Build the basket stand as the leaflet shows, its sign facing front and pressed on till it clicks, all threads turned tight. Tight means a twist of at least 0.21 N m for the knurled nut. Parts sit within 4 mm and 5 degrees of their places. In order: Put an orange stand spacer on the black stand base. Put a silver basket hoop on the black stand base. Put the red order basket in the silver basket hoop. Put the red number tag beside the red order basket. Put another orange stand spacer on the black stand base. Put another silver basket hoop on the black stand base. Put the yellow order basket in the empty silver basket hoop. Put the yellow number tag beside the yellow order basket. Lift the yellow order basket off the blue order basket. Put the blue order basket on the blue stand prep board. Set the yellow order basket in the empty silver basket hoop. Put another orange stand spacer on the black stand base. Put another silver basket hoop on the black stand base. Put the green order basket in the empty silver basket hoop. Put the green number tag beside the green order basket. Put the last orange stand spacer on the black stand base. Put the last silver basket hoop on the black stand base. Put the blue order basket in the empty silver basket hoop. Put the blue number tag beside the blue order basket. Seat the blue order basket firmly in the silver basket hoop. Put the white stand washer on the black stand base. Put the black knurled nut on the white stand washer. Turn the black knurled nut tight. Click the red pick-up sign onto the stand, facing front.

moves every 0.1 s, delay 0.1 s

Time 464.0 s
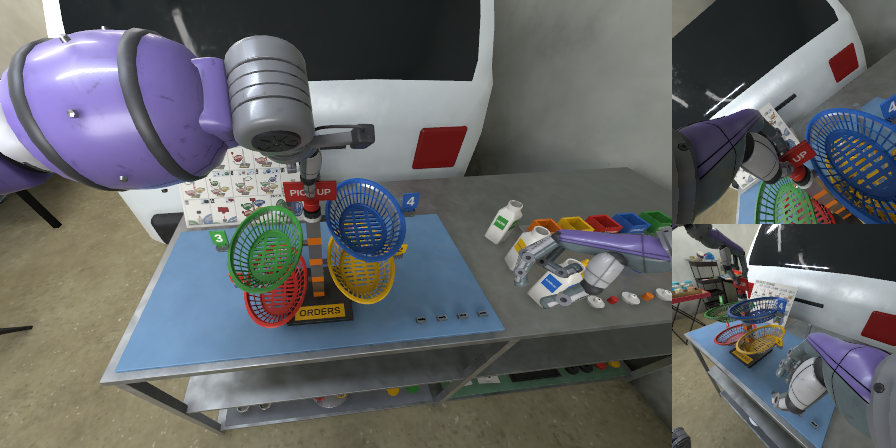C544 R571582299455587478456500590023t515528625i524566625m506566625r490540566e621527218 L485562337500599513503513401004t515462623i523443625m505444626r490456555e411523289 E494544

Lt500509500i500493500m501492500r500502506
Lt500507501m501494500r500503506
Lr500502507
Lt500502501i501498501m501498500r500501505
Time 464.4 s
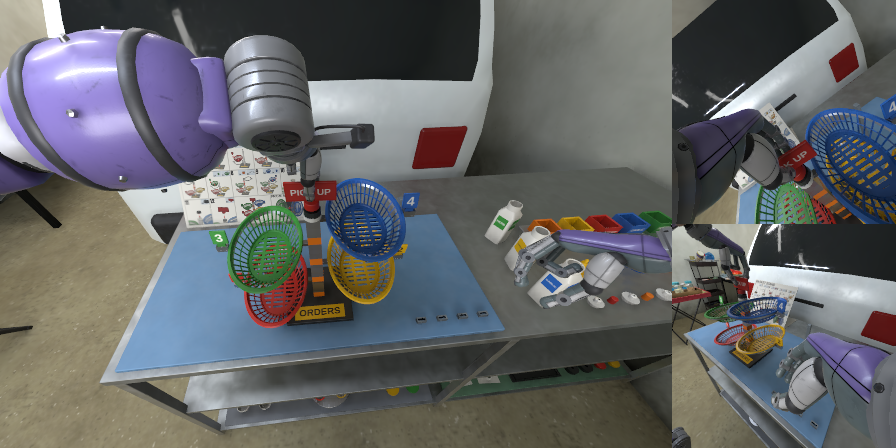C544 R571582299455587478456500590023t515528625i524566625m506566625r490540566e621527218 L485562337500599513503513401019t515470624i523437625m506436626r490459561e411523289 E494544

L500494500i501498500r500500504
L500487500t500501500
L495482499
L489481498
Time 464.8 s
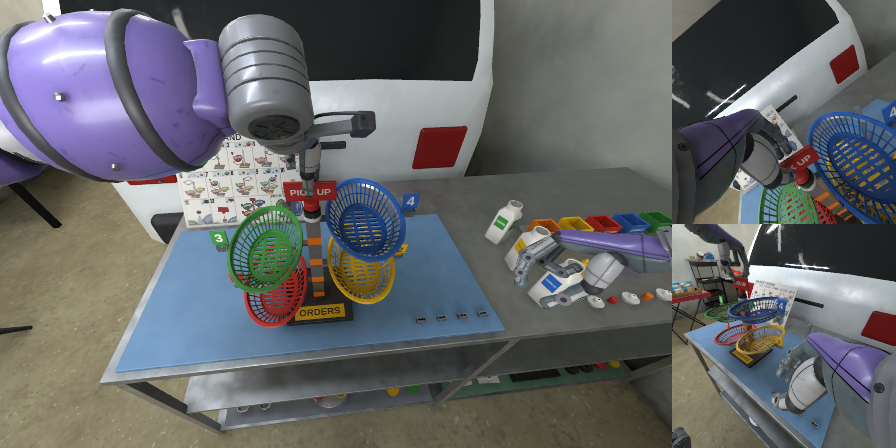C544 R571582299455587478456500590023t515528625i524566625m506566625r490540566e621527218 L484558337500599513503513401022t515471625i524435625m506435626r490460566e411522288 E494544

L476488497499499500500
L463498496e471498481
L455508495498499501500
L452513495498498501500
